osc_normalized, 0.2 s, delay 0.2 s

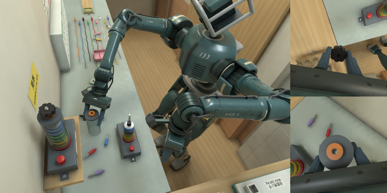R 650 -12 103, 48 37 -79, 61 -80 0, 59. L 526 325 256, 19 4 -98, -74 -65 -17, 35. Base. Camera 788 509 856, -42 -52 -74, -84 54 9

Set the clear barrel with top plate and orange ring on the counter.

[-0.003, 0.003, -0.005, 0.000, 0.000, 0.000, 0.06, 0.000, 0.000, 0.000, 0.000, 0.000, 0.000, 1.00, 0.000, 0.000, 0.000]
